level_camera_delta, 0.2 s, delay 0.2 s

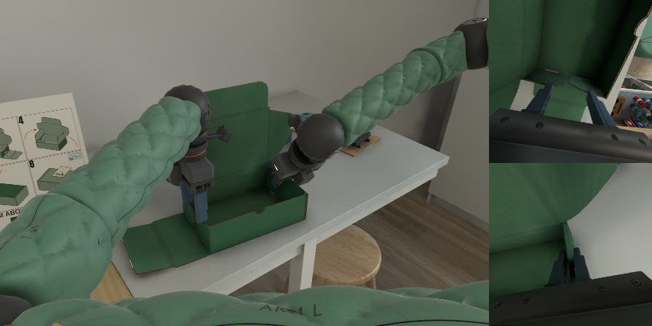R 82 519 767, -29 82 50, 87 1 49, 13. L -102 490 633, 0 100 0, 49 0 -87, 60. Base. Camera 567, 0 52 85, 100 0 0

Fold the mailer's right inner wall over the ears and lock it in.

R503508501500499499495 L499509499500500501499 B500500500
